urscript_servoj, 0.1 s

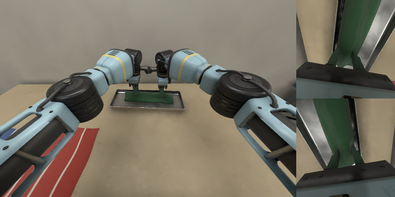R joints 121 1 -96 36 -84 87 -53, 674 -78 899, 1 0 -100, 100 -5 1, 38. L joints 119 -7 -88 18 87 -90 -68, 686 73 902, 1 0 -100, -100 7 -1, 38. Torso joints 380. Base. Head 0 43. Camera 207 0 1287, 73 0 -68, 0 -100 0
servoj([2.1062, 0.0167, -1.6842, 0.6206, -1.4640, 1.5216, -0.9180]) # right
rq_move(168) # right
servoj([2.0695, -0.1286, -1.5280, 0.3217, 1.5240, -1.5725, -1.1897]) # left
rq_move(167) # left
set_torso([0.380])
set_base([0.000, 0.000, 0.0000])
set_head([-0.0006, 0.7521])

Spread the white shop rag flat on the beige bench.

servoj([2.1111, 0.0201, -1.6829, 0.6283, -1.4627, 1.5257, -0.9137]) # right
servoj([2.0734, -0.1180, -1.5258, 0.3441, 1.5240, -1.5779, -1.1779]) # left
set_head([-0.0006, 0.7547])
